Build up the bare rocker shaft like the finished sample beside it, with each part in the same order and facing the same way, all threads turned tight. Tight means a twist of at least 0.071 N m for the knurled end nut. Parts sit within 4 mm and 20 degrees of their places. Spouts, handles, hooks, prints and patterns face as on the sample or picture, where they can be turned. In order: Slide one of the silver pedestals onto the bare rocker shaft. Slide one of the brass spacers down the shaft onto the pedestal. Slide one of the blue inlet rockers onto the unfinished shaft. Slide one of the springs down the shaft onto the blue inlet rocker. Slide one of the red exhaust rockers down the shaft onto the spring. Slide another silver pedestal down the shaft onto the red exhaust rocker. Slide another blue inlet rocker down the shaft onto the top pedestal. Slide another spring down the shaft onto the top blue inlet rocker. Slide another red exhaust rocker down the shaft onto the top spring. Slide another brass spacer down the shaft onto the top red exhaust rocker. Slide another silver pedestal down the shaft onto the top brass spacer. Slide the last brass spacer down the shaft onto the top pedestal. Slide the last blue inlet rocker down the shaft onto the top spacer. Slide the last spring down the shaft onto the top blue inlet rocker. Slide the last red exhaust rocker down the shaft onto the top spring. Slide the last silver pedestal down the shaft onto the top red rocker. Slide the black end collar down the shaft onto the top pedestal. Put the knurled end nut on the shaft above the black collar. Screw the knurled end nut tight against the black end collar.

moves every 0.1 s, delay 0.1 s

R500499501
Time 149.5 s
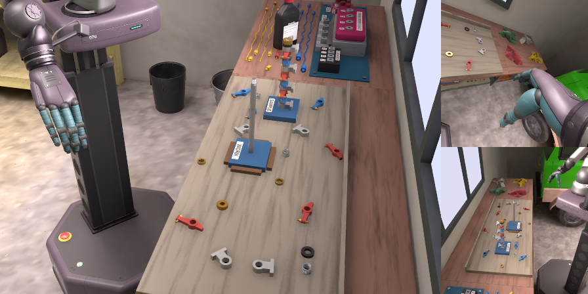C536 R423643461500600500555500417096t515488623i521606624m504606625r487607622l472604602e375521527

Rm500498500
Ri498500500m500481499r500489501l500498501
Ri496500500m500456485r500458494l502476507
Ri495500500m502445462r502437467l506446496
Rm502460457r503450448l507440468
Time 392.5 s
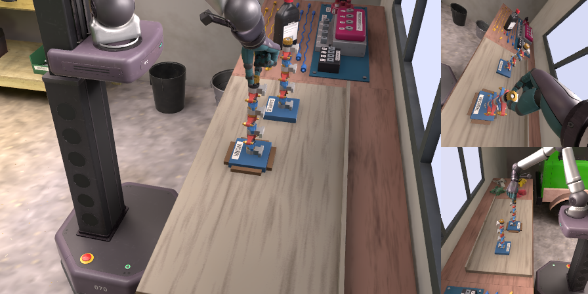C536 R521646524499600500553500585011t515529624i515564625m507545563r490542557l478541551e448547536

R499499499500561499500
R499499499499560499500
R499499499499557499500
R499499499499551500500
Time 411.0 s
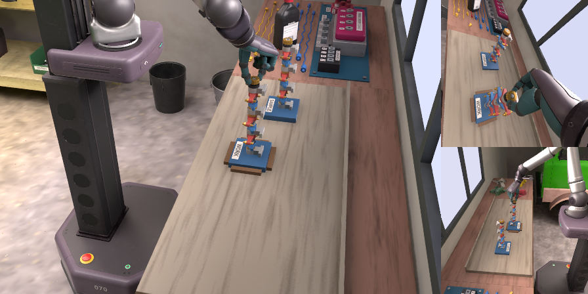C536 R521646524499600501584500555012t516528624i515564625m507545563r490542556l478542551e442543541

R498499501499557500500
R499499501499549500500
R499500501500541500500
R499500501500535500500t501514496i502486496r500501500
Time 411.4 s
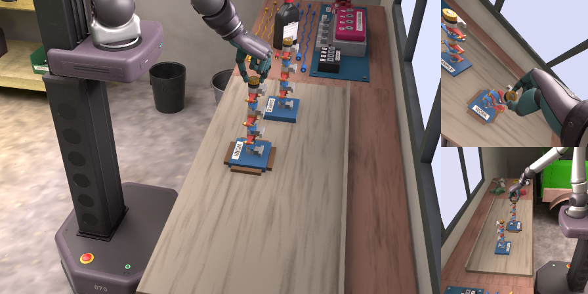C536 R521646524500600500600501491011t515528624i515564625m507545563r490542556l478542551e438537557

R499499501499523500500t500506499i501494499
R500499501499509499500t500499500i500501500r500499500
R499500500500490500500t500497500i500502500r500499500
R499500500500474500500t501496500i500504500
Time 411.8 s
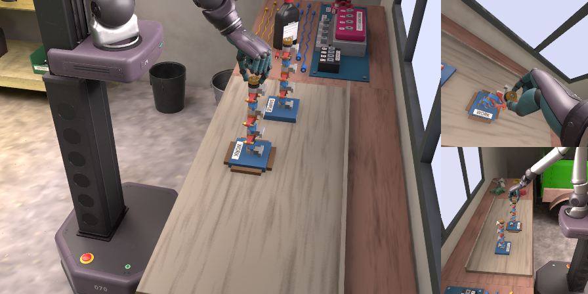C536 R521646524500600500594500467014t515527624i515566626m507545563r490542556l478542551e439535565

R500499500500463500500t500495500i500505500m500499504r500500503l501498502
R500499500500454499500t500497500m500498507r500499504l501498503e501509464
R500499500500446499500m500498507r500497504l500498506
R500499500500441499500m500500506r500499506l500499505
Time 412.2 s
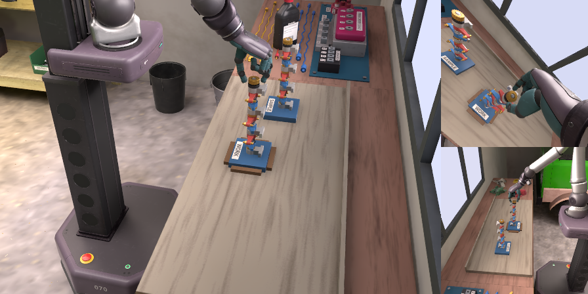C536 R521646524500600500599500512020t515523624i515571625m507543568r490541559l479540554e438537555

R500499500500439500500m500501504
R499500500500439500500m500500502
R498500500500439500500m499500502r500500502l501500502
R498500500500439500500
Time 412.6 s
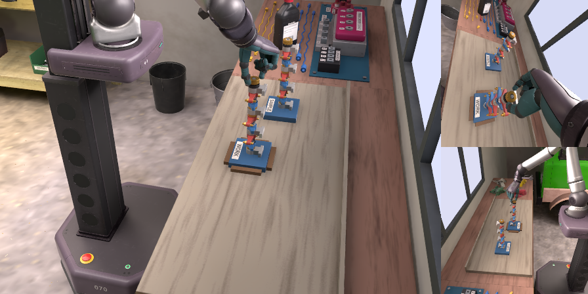C536 R522646524500600499565500576020t515522624i515572626m507543573r490540565l478539558e443544540

R498500501500439501500
R499500501500439501500
R499500501500440501500
R499499501500440501500
